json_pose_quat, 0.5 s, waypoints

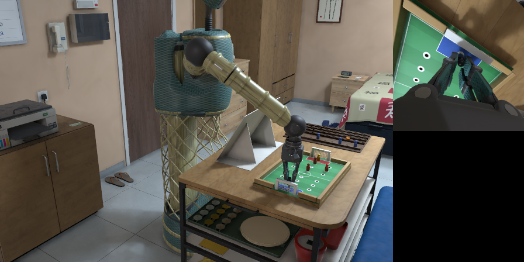R 671 -649 61, 0 0 -100, -100 -1 0, 14. Base. Camera 827 -1996 749, -37 86 -34, 92 39 -1
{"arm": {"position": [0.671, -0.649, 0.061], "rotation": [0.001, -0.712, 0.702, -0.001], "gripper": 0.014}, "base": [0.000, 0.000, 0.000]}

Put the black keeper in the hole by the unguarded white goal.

{"arm": {"position": [0.670, -0.648, 0.057], "gripper": 0.000}, "base": [0.000, 0.000, -0.001]}
